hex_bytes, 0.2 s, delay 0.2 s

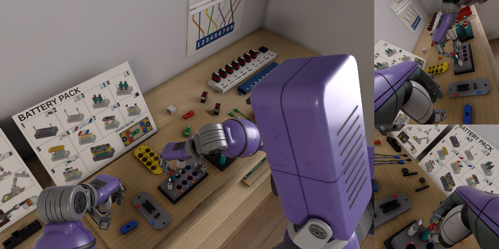R -26 780 517, -4 100 -1, -93 -3 37, 11, tips 15 35 125, 23 61 125, 6 60 125, -10 43 56. L -177 705 357, 0 100 0, -30 0 -95, 19, tips 15 -30 124, 24 -63 125, 6 -64 125, -10 -40 66. Base. Camera 889, 2 73 68, 100 -3 0

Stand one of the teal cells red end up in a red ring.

8007FE83B800800800FFF800800800800800800800800800800800800800800800800800800CC6800800800800800800800800800800800800800800800
